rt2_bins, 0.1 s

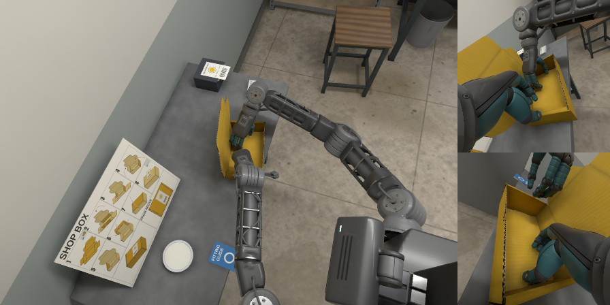R 582 -455 817, 2 -1 -100, 30 96 0, 58, tips 15 11 124, 21 84 125, 4 83 125, -13 83 121. L 530 -305 897, 7 -5 -100, -55 83 -8, 23, tips 15 -28 124, 21 -66 125, 4 -66 125, -12 -66 121. Base. Camera 347 133 1973, 22 -40 -89, -94 -34 -8

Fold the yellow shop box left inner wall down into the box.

0 128 128 128 128 128 128 103 128 128 128 128 128 128 128 128 128 128 128 128 128 127 128 126 127 140 195 128 128 128 129 127 128 128 128 128 128 128 128 128 128 128
